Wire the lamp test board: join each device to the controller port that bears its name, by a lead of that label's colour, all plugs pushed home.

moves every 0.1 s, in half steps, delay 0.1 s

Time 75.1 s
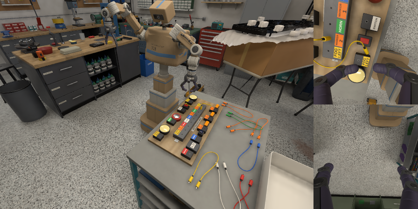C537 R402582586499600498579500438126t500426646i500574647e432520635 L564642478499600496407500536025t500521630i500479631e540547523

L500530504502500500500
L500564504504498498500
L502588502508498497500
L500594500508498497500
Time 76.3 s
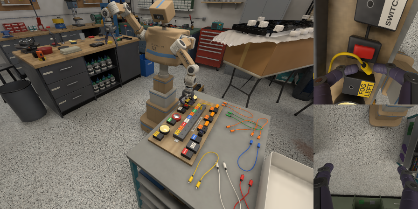C537 R402582586499600498579500438126t500426646i500574647e432520635 L564673478501600503406500534025t500521630i500479631e543569515

L500494502
hold
L500494502
hold
hold
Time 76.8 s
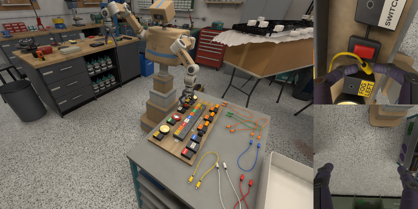C537 R402582586499600498579500438126t500426646i500574647e432520635 L564673478501600502406500534025t500521630i500479631e542569515

hold
Lt500493500i500505500
hold
Li500505500
Lt500497500i500505500
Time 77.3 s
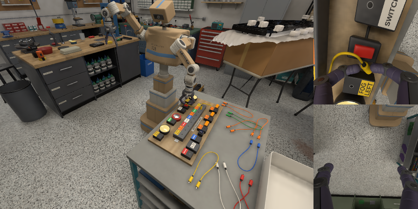C537 R402582586499600498579500438126t500426646i500574647e432520635 L564673478501600502406500534016t500515630i500483631e542569515

Lt500501500i500505500
Lt500502499i500501499
Lt500494495i500512493
Lt500486490i500521485
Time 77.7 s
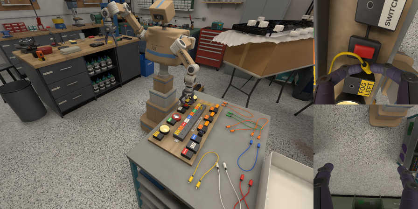C537 R402582586499600498579500438126t500426646i500574647e432520635 L564673478501600502406500534013t500516630i500486630e542569515

hold
Lt500485491i500519489
L502482504
L502458504t500484490i500520488
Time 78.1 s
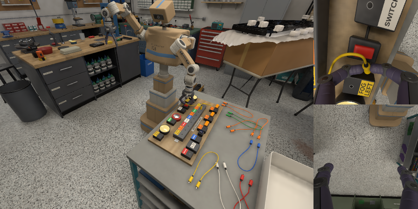C537 R402582586499600498579500438126t500426646i500574647e432520635 L564673478501600502406500534009t500514630i500489629e542569515

L500436504i500521487
L500424504t500484489i500521486
L500434502t500484488i500522485
L500464502t500482487i500525482
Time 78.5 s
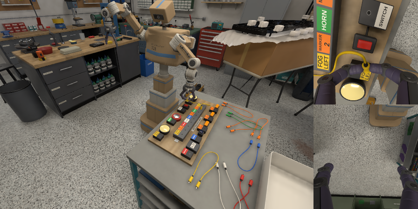C537 R402582586499600498579500438126t500426646i500574647e432520635 L564660478501600502406500534009t500514630i500489629e541561517

Lt500481486i500526481
Lt500479485i500528480
Lt500479484i500529478
hold
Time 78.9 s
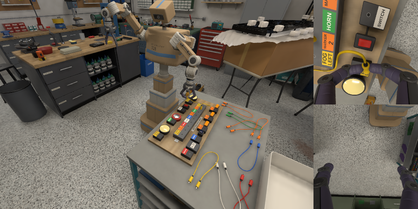C537 R402582586499600498579500438126t500426646i500574647e432520635 L564658478501600502406500534008t500513630i500489630e541558518

hold
L500498504
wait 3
L503474506501480490500
L505452506502460480500
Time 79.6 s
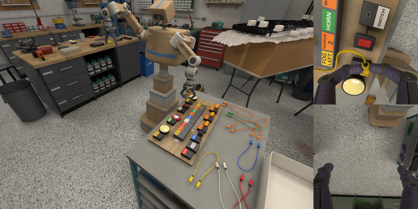C537 R402582586499600498579500438126t500426646i500574647e432520635 L564658478501600502406500534008t500513630i500489630e541559518

L505442506500450476500e482466524
L505448506497448474500e486470522
L505452506495448474500
L504454504493450473500
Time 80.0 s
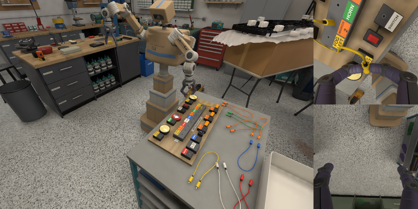C537 R402582586499600498579500438126t500426646i500574647e432520635 L565649479515599505401515503008t500513630i500489630e538552522

L505458506491450473500
L507460507489450473500
L507460507487450471500
L509460507485452471500
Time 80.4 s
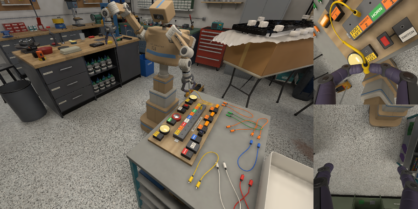C537 R402582586499600498579500438126t500426646i500574647e432520635 L567640480531595508411532467008t500513630i500489630e534549527

L513464509483454472500
L519472512483454472500
L522488514481456472500
L524506514477456470500
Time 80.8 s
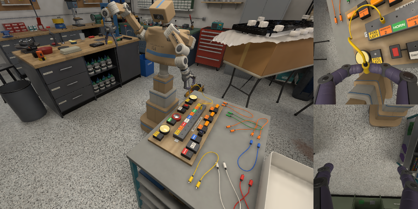C537 R402582586499600498579500438126t500426646i500574647e432520635 L570632481549587511440542433008t500513630i500489630e530548530

L521522512475458470500
L515532511473458471500
L511538509471460469500
L509540507471462469500
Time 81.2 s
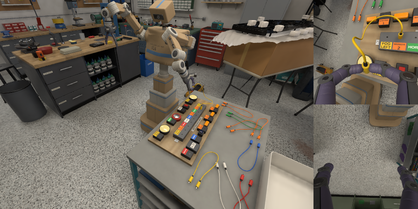C537 R402582586499600498579500438126t500426646i500574647e432520635 L574637483561578513468539413008t500513630i500489630e527554530

L507542507469464469500
L507546505467464469500
L507552505465468469500
L507558505467472473500
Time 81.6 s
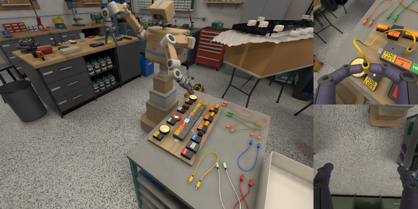C537 R402582586499600498579500438126t500426646i500574647e432520635 L576645484573566515500522402008t500513630i500489630e525565529

L507556505478482482500
L506550503
L504530504
hold
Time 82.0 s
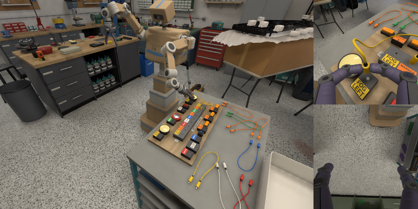C537 R402582586499600498579500438126t500426646i500574647e432520635 L577657485580558516516505401008t500513630i500489630e526578526

hold
hold
hold
L502498502t500479482i500529478
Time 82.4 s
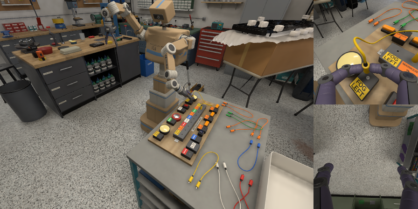C537 R402582586499600498579500438126t500426646i500574647e432520635 L577659485580558516516505401008t500513630i500489630e526579526

hold
L502498500
L502498500
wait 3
L500498504
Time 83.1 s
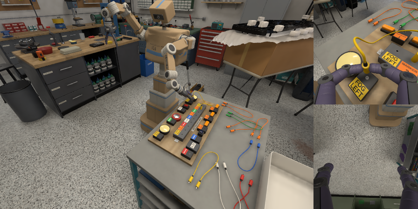C537 R402582586499600498579500438126t500426646i500574647e432520635 L577659484580558516516505401008t500513630i500488630e527579526

L496502502
L494506503
L494506503502500500500
L494506503
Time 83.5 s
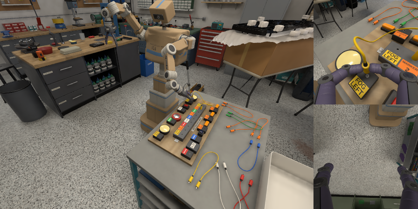C537 R402582586499600498579500438126t500426646i500574647e432520635 L576660484580558516516506401008t500513630i500488630e527580526

L496508502
L498508502
L500506502
L500506502
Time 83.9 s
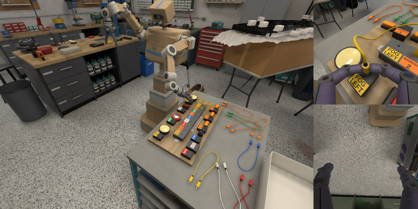C537 R402582586499600498579500438126t500426646i500574647e432520635 L575662484580558516516506401008t500513630i500488630e527581525

L502504504
L502502504
L502502504
L502504504
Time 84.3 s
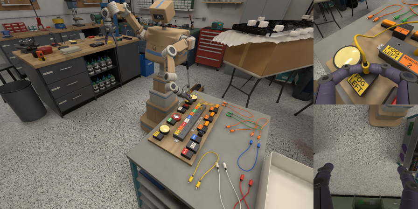C537 R402582586499600498579500438126t500426646i500574647e432520635 L575663484580558516516506401008t500513630i500488630e528582525

L502506504
L502506504
L502506504
L502506504
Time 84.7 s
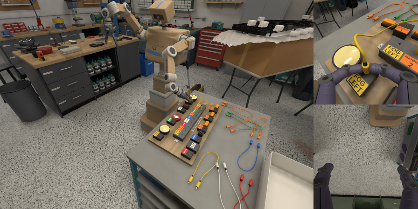C537 R402582586499600498579500438126t500426646i500574647e432520635 L575664484580558516516506401008t500513630i500488630e528584525

L502508504
L502510504
L502496504
hold
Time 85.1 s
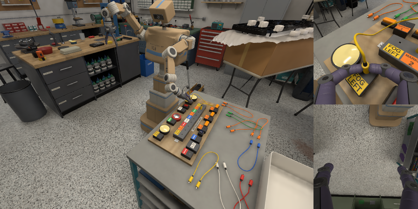C537 R402582586499600498579500438126t500426646i500574647e432520635 L575665484580558516516506401008t500513630i500488631e528584525

hold
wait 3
L500496504
hold
hold
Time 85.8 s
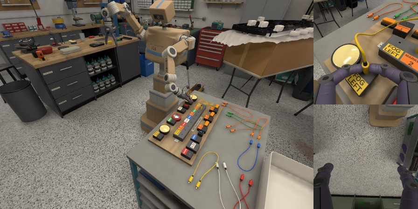C537 R402582586499600498579500438126t500426646i500574647e432520635 L575665484580558516515506401008t500512630i500488631e528584525

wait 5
Lt500484488i500524483
Lt500494497i500509496
L501494506t500501500i500499500
Lt500503500i500497500
L502494504t500505499i500494500
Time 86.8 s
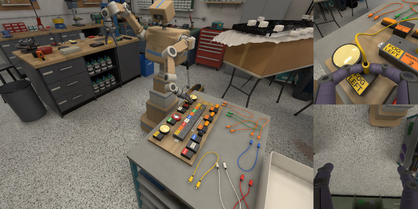C537 R402582586499600498579500438126t500426646i500574647e432520635 L575665485580558516515506401010t500514630i500488631e528584525

Lt500507499i500492499
Li500494500
Lt500502500i500497499
hold
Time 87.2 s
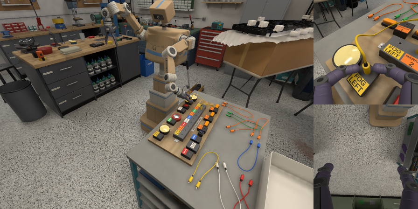C537 R402582586499600498579500438126t500426646i500574647e432520635 L575665485580558516515506401024t500521629i500480631e528583525

Lt500499501
hold
L500496502
L494490501
L480476498
L465458496
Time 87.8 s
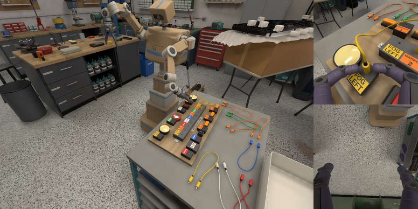C537 R402582586499600498579500438126t500426646i500574647e432520635 L574663484580558516516506401023t500520630i500481630e528583525

L453434495
L451418493
L465418496
L486434499
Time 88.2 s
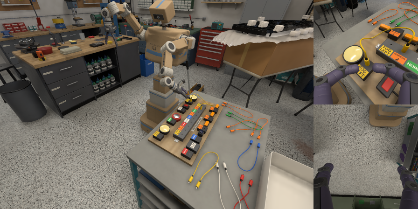C537 R402582586499600498579500438126t500426646i500574647e432520635 L565650483580559516515506401023t500520630i500481630e525576527

L498462502
L502486502
hold
hold
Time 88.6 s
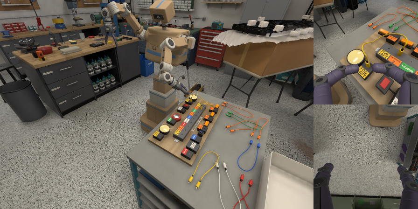C537 R402582586499600498579500438126t500426646i500574647e432520635 L564644482580558516515506401023t500520630i500481630e524570529

Li500500501
Lt500506506i500494507
Lt500522515i500477515
Lt500541516i500458516
Lt500545509i500454509
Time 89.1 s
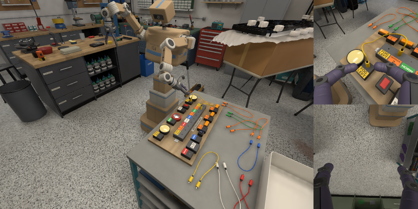C537 R402582586499600498579500438126t500426646i500574647e432520635 L564644482580558516515506401038t500527638i500473638e525570528

hold
Lt500516498i500484498
hold
hold
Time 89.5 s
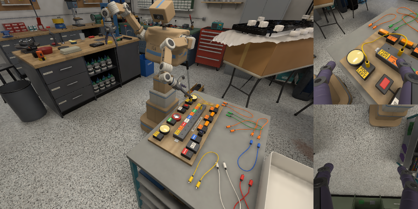C537 R402582586499600498579500438126t500426646i500574647e432520635 L564644482580558516515506401126t500573647i500427647e525570528

hold
B504502500
B512506500
B521510500
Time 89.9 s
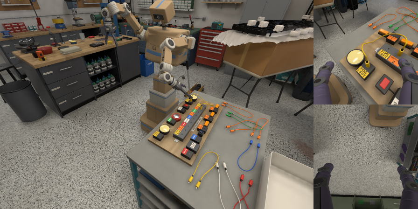C537 R402582586499600498579500438126t500426646i500574647e432520634 L564644482580558516516506401126t500575646i500427647e524570528

B529513499
B534516499
B537517499
B538518499
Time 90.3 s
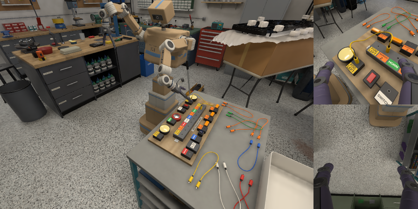C537 R399582574499600498579500438126t500426646i500574647e429520622 L560644470580558516515506401126t500575646i500426647e522571516

B537517499
B533516500
B528513500
B521510500
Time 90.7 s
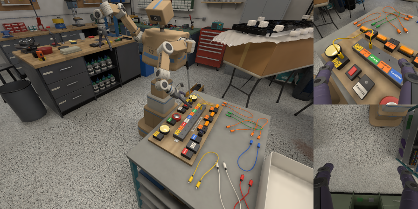C537 R395582556499600498579500438126t500426646i500574647e425520604 L556644452580558516515506401126t500575646i500426647e517570497

B512505500
hold
hold
hold
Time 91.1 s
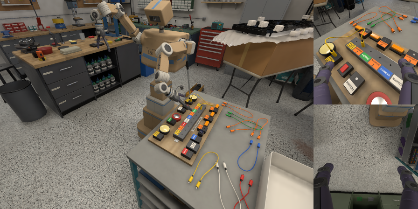C537 R394581552498600498579500438126t500426646i500574647e424520601 L555644447580558516515506401126t500575646i500426647e516570494

hold
hold
hold
hold
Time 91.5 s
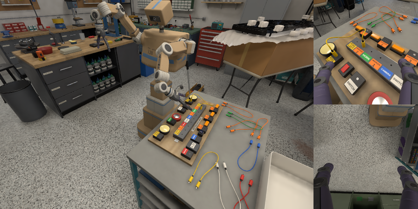C537 R394582552499600498579500438126t500426646i500574647e424520601 L555644448580558516515506401126t500575646i500426647e516571494

hold
L523502508498496498500t500488500i500512500
L543508512498492496500
L564516518496486496500t500489499i500511499
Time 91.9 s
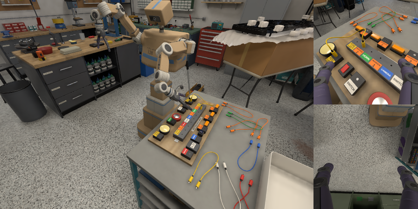C537 R394582552499600498579500438126t500426646i500574647e424520601 L557644448580558516516506401126t500572647i500429647e516571494

L574520521495482494500t500493499i500510499
L578526520495482492500t500494500i500511500
L570532519495486494500t500494500i500512500
L552534515496492496500t500494500i500513500
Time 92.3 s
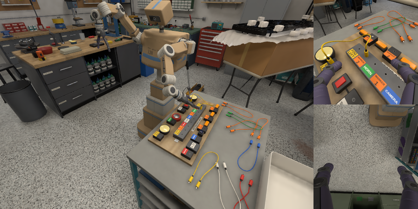C537 R394582552499600498579500438126t500426646i500574647e424520601 L571649452580555524527502404097t500558646i500445646e519573491

L529532509t500493500i500512500
L511518507t500492500i500512500
Lt500492500i500512500
L500498504t500492500i500512500
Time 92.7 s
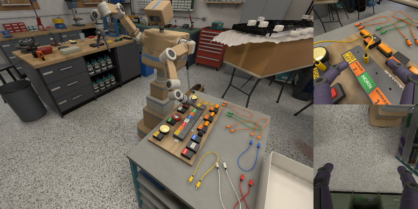C537 R394582552499600498579500438126t500426646i500574647e424520601 L578655454580554526531500405075t500550646i500459647e522578488

Lt500492500i500512500
Lt500492500i500511500
Lt500489500i500505500
Lt500488500i500504500
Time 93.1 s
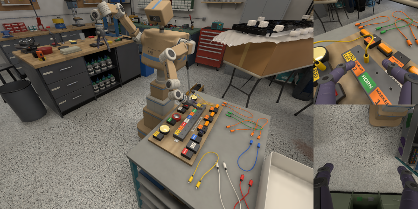C537 R394582552499600498579500438126t500426646i500574647e424520601 L578656454580554526531500405051t500540646i500473647e522578489

Lt500488500
Lt500496499i500508498
Lt500486495i500525491
L504498502500500502500t500494499i500508498
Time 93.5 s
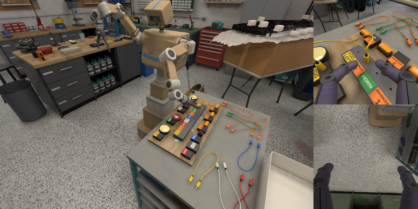C537 R394582552499600498579500438126t500426646i500574647e424520601 L578655454580554526531500405033t500527646i500478646e522578489

L513504505497500510500t500499501i500493502
L523514510494500519500t500504503
L529518511492500523500e507486493
L529518511492500521500e506496495
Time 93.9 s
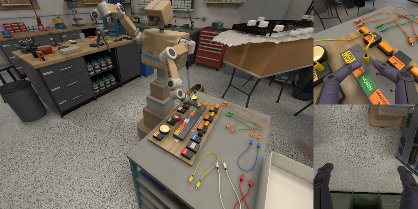C537 R394582552499600498579500438126t500426646i500574647e424520601 L580657454576560525531500405025t500523645i500481645e523575488

L527518509495500515500
L523518510
L515510507
hold
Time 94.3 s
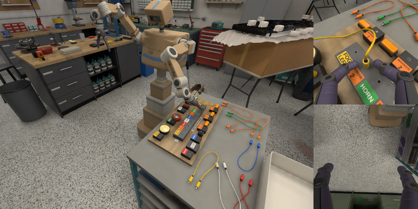C537 R394582552499600498579500438126t500426646i500574647e424520601 L585662456569568523531500405030t500524646i500478646e524575487

hold
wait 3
L498496502
hold
hold
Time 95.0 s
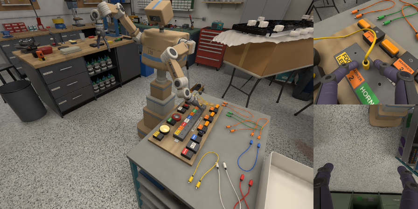C537 R394582552499600498579500438126t500426646i500574647e424520601 L586662456569568523531500405030t500524646i500478646e524576487

hold
Lt500495500i500504500
hold
Lt500495500i500504500
Lt500495500i500504500
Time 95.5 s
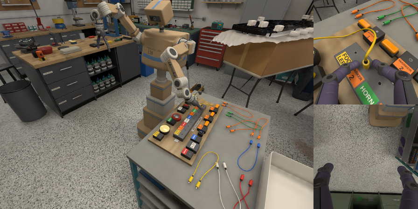C537 R394582552499600498579500438126t500426646i500574647e424520601 L586662456569568523531500405022t500519646i500481646e524576487

Lt500495500i500504500
Lt500495500i500504500
Lt500495500i500504500
Lt500500499i500504501
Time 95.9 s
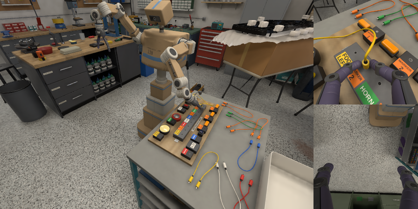C537 R394582552499600498579500438126t500426646i500574647e424520601 L586662456569568523531500405013t500514646i500485646e524576487

Li500504500
Lt500492497i500509496
Lt500477490i500527485
Lt500467481i500540471
Lt500466478i500544466
hold
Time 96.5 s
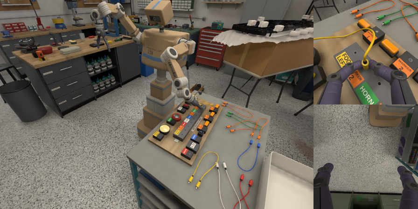C537 R394582552499600498579500438126t500426646i500574647e424520601 L586662456569568523531500405007t500511645i500488646e524576487

hold
L500496504t500468479
L500494502
L502492502
L502490502
L500488502
L500486502
